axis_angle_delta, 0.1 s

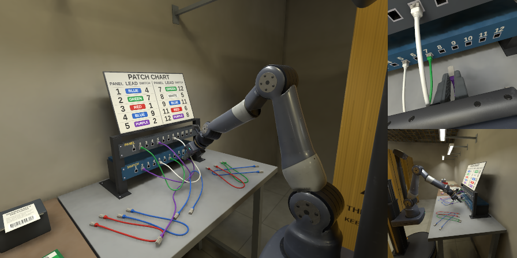R 629 -57 948, 72 1 -70, 1 -100 0, 10. Base. Camera -25 585 1298, 66 -71 -22, -74 -68 -3

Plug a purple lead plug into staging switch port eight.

position: 2.2 0.9 -0.4; rotation: 0.10 -0.61 0.79 3.2; gripper: 0.0
